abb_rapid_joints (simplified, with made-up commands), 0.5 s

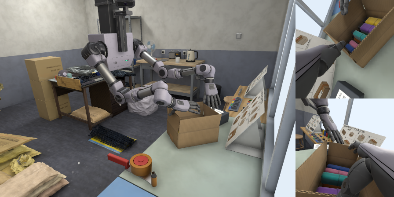R joints 31 -8 83 39 -80 -23, 615 -43 180, -6 48 -87, 79 56 25, 96, tips 16 -38 106, 29 132 104, 5 133 105, -19 133 102, -44 123 85. L joints 53 -2 52 18 -89 -50, 671 201 173, -12 17 -98, -58 79 20, 29, tips 55 -104 74, 30 -144 97, 5 -153 102, -20 -147 95, -44 -122 85. Torso joints 436. Base. Camera 1030 -959 646, -56 75 -35, 81 59 -3
T_ROB_R: MoveAbsJ [30.7,-8.4,83.2,38.7,-79.7,-22.7], v10, fine, tool0;
T_ROB_R: g_MoveTo 96.0;
T_ROB_R: Set_thumb [15.6,-38.0,106.4];
T_ROB_R: Set_index [29.1,132.4,104.4];
T_ROB_R: Set_middle [5.0,133.5,105.3];
T_ROB_R: Set_ring [-18.9,132.7,101.9];
T_ROB_R: Set_little [-44.4,122.8,84.7];
T_ROB_L: MoveAbsJ [52.8,-2.2,52.2,18.3,-88.8,-50.0], v10, fine, tool0;
T_ROB_L: g_MoveTo 29.2;
T_ROB_L: Set_thumb [55.5,-104.2,74.1];
T_ROB_L: Set_index [30.3,-143.5,97.1];
T_ROB_L: Set_middle [5.0,-153.2,102.2];
T_ROB_L: Set_ring [-20.3,-146.8,95.4];
T_ROB_L: Set_little [-44.2,-121.9,85.4];
Set_torso [436.1];
Set_base [0.0,0.0,0.0];

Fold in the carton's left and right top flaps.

T_ROB_R: MoveAbsJ [32.6,-12.0,73.2,35.3,-68.8,-29.8], v100, fine, tool0;
T_ROB_R: Set_thumb [15.2,-37.8,106.1];
T_ROB_R: Set_index [28.6,132.6,104.3];
T_ROB_R: Set_middle [5.0,133.5,105.2];
T_ROB_R: Set_ring [-19.0,132.9,101.8];
T_ROB_R: Set_little [-44.8,124.8,81.4];
T_ROB_L: MoveAbsJ [53.6,-11.5,46.4,0.2,-93.8,-44.9], v150, fine, tool0;
T_ROB_L: g_MoveTo 28.6;
T_ROB_L: Set_thumb [55.6,-104.7,74.3];
T_ROB_L: Set_index [30.2,-143.0,96.6];
T_ROB_L: Set_middle [5.0,-153.0,102.4];
T_ROB_L: Set_ring [-20.3,-147.3,94.9];
T_ROB_L: Set_little [-44.5,-121.8,85.4];
Set_base [0.1,0.0,0.0];
